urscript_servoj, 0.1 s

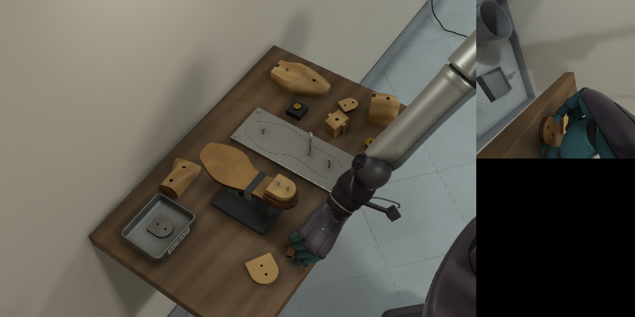R joints 54 59 59 131 30 4 -165, 416 134 14, 55 18 -82, -30 95 1, 23, tips 14 19 124, 15 70 125, 7 44 67, -10 40 59, -21 40 54. Torso joints 630. Camera 115 662 1158, 38 -45 -80, -81 -59 -5
servoj([0.9372, 1.0253, 1.0294, 2.2788, 0.5288, 0.0762, -2.8766])
rq_move(194)
set_thumb([0.014, 0.019, 0.124])
set_index([0.015, 0.070, 0.125])
set_middle([0.007, 0.044, 0.067])
set_ring([-0.010, 0.040, 0.059])
set_little([-0.021, 0.040, 0.054])
set_torso([0.630])

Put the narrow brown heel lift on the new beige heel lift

servoj([0.9604, 0.9592, 1.0664, 2.2977, 0.5521, 0.1037, -2.8415])
rq_move(234)
set_thumb([0.015, 0.032, 0.122])
set_index([0.016, 0.058, 0.123])
set_middle([0.007, 0.044, 0.064])
set_ring([-0.010, 0.041, 0.057])
set_little([-0.021, 0.040, 0.053])
